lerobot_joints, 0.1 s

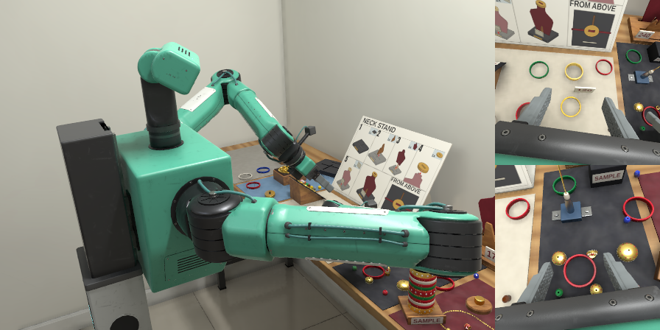R joints 94 46 -115 134 -148 74 100, 521 -166 53, 66 4 -75, 6 -100 0, 75. L joints 111 34 -109 132 -125 76 98, 530 81 177, 66 -8 -75, -13 -99 0, 75. Torso joints 563. Base. Camera -176 -985 732, 37 86 -36, 90 -42 -7
{"right_j1.pos": 93.5, "right_j2.pos": 46.0, "right_j3.pos": -115.4, "right_j4.pos": 134.2, "right_j5.pos": -148.2, "right_j6.pos": 74.3, "right_j7.pos": 99.7, "right_grip.pos": 68, "left_j1.pos": 110.7, "left_j2.pos": 33.6, "left_j3.pos": -108.8, "left_j4.pos": 131.5, "left_j5.pos": -124.8, "left_j6.pos": 75.6, "left_j7.pos": 98.5, "left_grip.pos": 68, "t1.pos": 562.6, "forward.pos": 0.0, "left.pos": 0.0, "turn_left.pos": 0.0}

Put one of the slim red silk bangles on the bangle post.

{"right_j1.pos": 91.4, "right_j2.pos": 45.1, "right_j3.pos": -115.9, "right_j4.pos": 132.9, "right_j5.pos": -150.7, "right_j6.pos": 74.6, "right_j7.pos": 100.6, "right_grip.pos": 68, "left_j1.pos": 110.7, "left_j2.pos": 33.6, "left_j3.pos": -108.8, "left_j4.pos": 131.5, "left_j5.pos": -124.8, "left_j6.pos": 75.6, "left_j7.pos": 98.5, "left_grip.pos": 68, "t1.pos": 562.5, "forward.pos": 0.0, "left.pos": 0.0, "turn_left.pos": 0.0}
